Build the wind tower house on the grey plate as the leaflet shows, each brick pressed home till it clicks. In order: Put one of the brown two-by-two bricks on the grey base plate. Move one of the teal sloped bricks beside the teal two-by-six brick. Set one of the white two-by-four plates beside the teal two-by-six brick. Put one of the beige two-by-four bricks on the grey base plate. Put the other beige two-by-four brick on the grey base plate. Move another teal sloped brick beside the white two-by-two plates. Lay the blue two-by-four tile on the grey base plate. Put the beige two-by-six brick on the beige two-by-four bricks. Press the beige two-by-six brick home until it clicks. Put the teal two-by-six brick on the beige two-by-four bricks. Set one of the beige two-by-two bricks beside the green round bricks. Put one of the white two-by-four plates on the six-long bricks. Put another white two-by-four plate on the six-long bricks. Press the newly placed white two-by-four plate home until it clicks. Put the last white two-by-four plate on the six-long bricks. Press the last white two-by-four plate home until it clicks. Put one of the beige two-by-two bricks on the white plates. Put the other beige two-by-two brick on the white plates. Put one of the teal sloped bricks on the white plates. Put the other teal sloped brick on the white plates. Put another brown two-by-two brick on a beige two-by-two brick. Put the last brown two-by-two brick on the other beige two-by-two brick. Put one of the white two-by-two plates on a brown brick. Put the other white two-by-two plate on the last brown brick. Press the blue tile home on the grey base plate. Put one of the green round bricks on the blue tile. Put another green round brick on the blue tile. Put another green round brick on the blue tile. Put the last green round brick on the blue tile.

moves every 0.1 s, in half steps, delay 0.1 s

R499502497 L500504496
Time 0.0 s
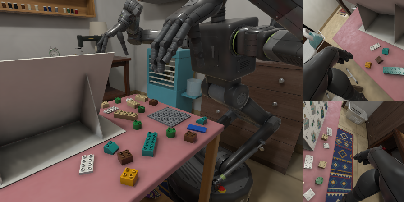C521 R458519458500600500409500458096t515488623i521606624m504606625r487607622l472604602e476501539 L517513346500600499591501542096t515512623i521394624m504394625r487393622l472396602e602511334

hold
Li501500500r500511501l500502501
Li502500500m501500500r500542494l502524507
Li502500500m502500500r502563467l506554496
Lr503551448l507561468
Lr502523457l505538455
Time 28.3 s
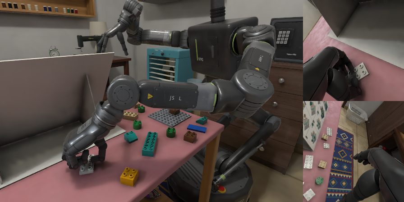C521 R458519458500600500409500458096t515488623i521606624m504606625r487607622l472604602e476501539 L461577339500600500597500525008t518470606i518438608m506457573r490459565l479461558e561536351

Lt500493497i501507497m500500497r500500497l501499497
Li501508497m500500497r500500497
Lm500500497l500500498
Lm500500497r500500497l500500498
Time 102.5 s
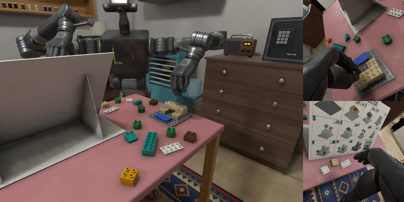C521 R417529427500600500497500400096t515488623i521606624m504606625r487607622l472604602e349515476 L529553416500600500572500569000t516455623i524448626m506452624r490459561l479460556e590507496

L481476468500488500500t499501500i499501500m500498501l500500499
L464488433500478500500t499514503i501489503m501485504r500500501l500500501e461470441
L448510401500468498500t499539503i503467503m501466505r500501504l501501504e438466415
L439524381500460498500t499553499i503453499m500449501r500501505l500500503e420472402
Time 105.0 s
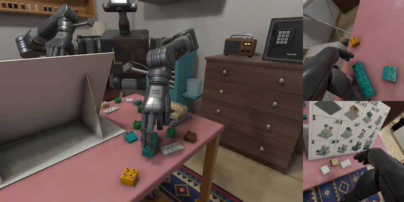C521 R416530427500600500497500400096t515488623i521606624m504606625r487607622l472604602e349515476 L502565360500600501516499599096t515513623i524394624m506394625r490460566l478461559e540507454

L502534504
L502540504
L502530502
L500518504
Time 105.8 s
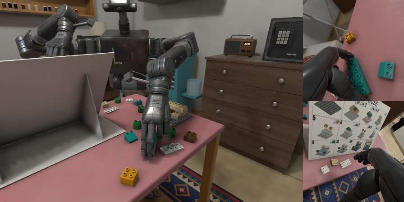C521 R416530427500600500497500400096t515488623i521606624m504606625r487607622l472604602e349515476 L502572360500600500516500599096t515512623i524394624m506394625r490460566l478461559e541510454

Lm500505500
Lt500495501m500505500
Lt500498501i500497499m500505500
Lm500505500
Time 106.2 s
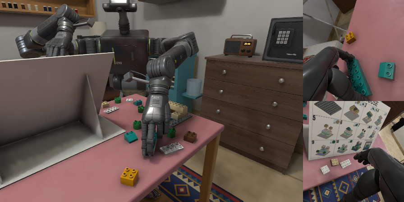C521 R416530427500600500497500400096t515488623i521606624m504606625r487607622l472604602e349515476 L502572360500600500516500599095t515510623i523400626m506400625r490460566l478461559e541510454

Lt500496501m500501500
Lt500482503i500504501m500506500r500500499l501500499
Lt501467503i500512503m500514500r500500497l501500497
Lt501457501i499519503m500521499
Lr500500497l501500497
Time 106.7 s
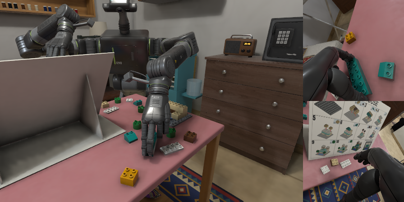C521 R416530427500600500497500400096t515488623i521606624m504606625r487607622l472604602e349515476 L502572360500600500516500599092t515507624i523399626m506401625r490460565l479461558e541510454

Lm500521499r500500497l501500498
Ll500500498
Lt502457500r500500497l500500498
hold
Lr500499497l500499498
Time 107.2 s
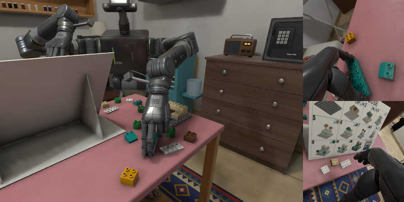C521 R416530427500600500497500400096t515488623i521606624m504606625r487607622l472604602e349515476 L502572360500600500516500599091t515508624i523401626m506403625r490460560l479460554e541510454

L502492508500498500500
L506472518500492500500
L517456542500478500500i499516503r500499499l500499499e530442519
L532454577500458500500e549420533
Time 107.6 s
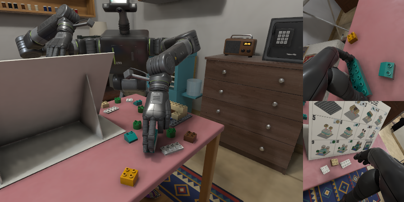C521 R416530427500600500497500400096t515488623i521606624m504606625r487607622l472604602e349515476 L502569362500600500512500599091t515508624i523401626m506403625r490459558l478459552e543508454

L541460605500444500500e557414547
L547468619502436500500r500499499l500499499e561444547
L547468621502432500500
L549468623502432500500
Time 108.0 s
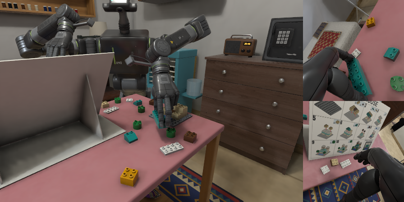C521 R416529427500600500497500400096t515488623i521606624m504606625r487607622l472604602e349515476 L511561383500600499473501596091t515507624i523401626m506402625r490458557l478458551e554493463

L545472617502436500500
L541492605502442498500e523476527
L532516581502456498500e508486514
L519538550502472498500e508512500
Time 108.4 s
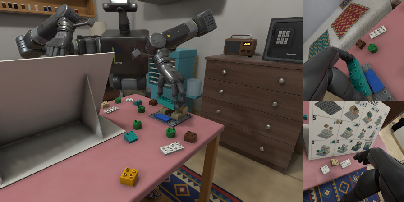C521 R417529427500600500497500400096t515488623i521606624m504606625r487607622l472604602e349515476 L519557405500600498436501577090t515507624i523401626m506402625r490458556l478458551e563487471

L509542524
L502526508502496500500
hold
L500502502502500500500
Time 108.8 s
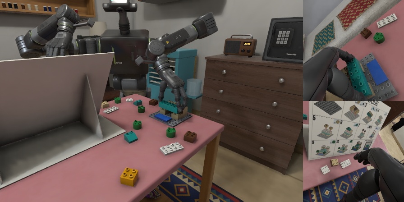C521 R417530427500600500497500400096t515488623i521606624m504606625r487607622l472604602e349515476 L521563409500600499429501571090t515507624i523401626m506402625r490458556l478458551e565490471

hold
hold
hold
hold
L504504506496500504500
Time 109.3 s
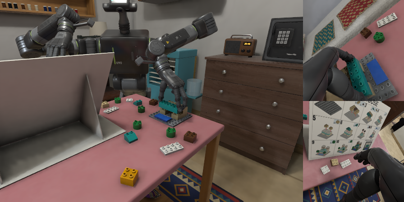C521 R417530427500600500497500400096t515488623i521606624m504606625r487607622l472604602e349515476 L521563409500600500429500571090t515507624i523401626m506402625r490458556l478458551e564490471

L508510510492498506500
L508514508
L504516506
L500510502
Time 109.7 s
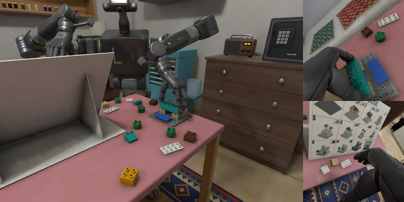C521 R417530427500600500497500400096t515488623i521606624m504606625r487607622l472604602e349515476 L522565410498600497429501570090t515507624i523401626m506402625r490458556l478458551e567491472

hold
hold
hold
L500516502
L500524502
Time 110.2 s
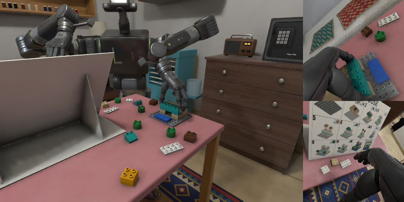C521 R416530427500600500497500400096t515488623i521606624m504606625r487607622l472604602e349515476 L522565410498600497429501570091t515507624i523401626m506402625r490458556l478458551e567492472

L500532502
L500538502
L500536502
hold
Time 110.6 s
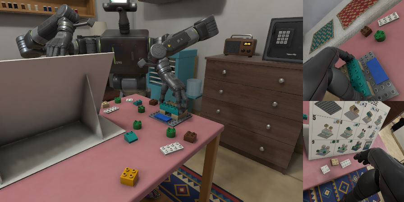C521 R416530427500600500497500400096t515488623i521606624m504606625r487607622l472604602e349515476 L522566410498600496428501570091t514508624i523401626m506403625r490458556l478458551e567493472

L500534504502502500500
hold
hold
L502524504
